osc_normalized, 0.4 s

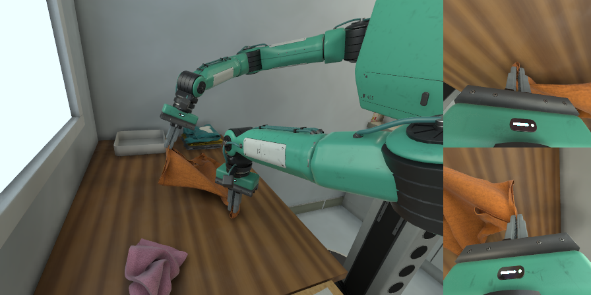R 723 -198 937, 35 21 -91, 93 8 37, 3. L 536 -13 819, -1 0 -100, 75 -66 0, 6. Base. Camera 697 457 1227, -21 -89 -41, -98 19 8

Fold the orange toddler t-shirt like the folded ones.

[0.252, -0.028, -0.300, -0.003, -0.103, -0.009, 1.00, 0.000, 0.000, 0.000, 0.000, 0.000, 0.000, 0.87, 0.000, 0.000, 0.000]
